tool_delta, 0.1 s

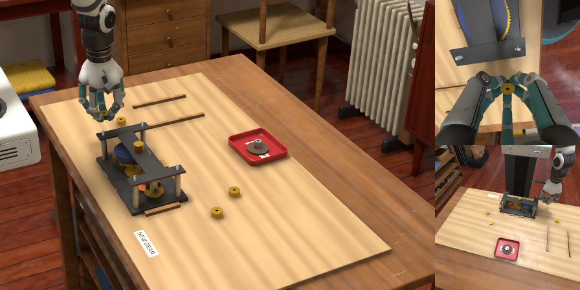R -267 877 1553, 0 100 0, -81 0 59, 19, tips 0 -18 146, 18 -5 146, 11 14 146, -10 13 146, -17 -5 146. Base. Camera 1748, 1 53 85, 100 -1 0

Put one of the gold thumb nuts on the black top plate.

R515488487501501450485t500522486i469507478m481477480r519478480l530506478 B500500500
